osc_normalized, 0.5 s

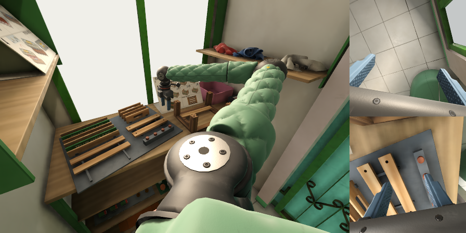R 389 -839 186, -1 -1 -100, -79 61 0, 58. L 456 466 51, 6 17 -98, 25 -96 -15, 110. Base. Head -72 34. Camera 82 -86 658, 26 -79 -56, -95 -31 0

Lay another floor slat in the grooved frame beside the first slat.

[0.467, 0.738, -0.002, 0.003, -0.004, 0.072, -0.05, 0.000, 0.000, 0.000, 0.000, 0.000, 0.000, -1.00, 0.000, 0.000, 0.000, 0.000, 0.000]
